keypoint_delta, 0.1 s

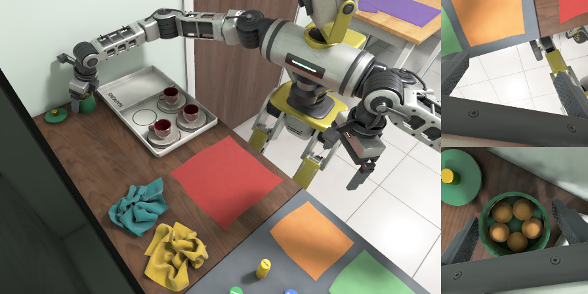R -463 714 808, -37 93 6, 16 0 99, 92. L 306 528 408, 0 100 0, -21 0 98, 110. Base. Camera 750, 4 76 65, 100 -5 0

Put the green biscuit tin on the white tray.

R500500500500500505499500496 L500500500 B500500500
